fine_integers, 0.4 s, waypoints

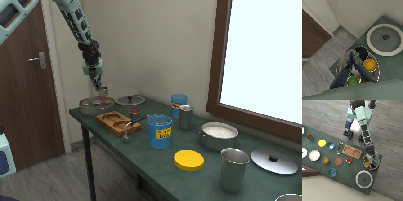R 572 369 122, 33 47 -82, 81 -59 0, 3. Camera 76 -593 375, 66 69 -31, 72 -69 0
57217,36915,12213,-24595,-12489,-7723,277

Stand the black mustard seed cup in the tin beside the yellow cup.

57081,37225,11203,-24530,-12574,-7706,1
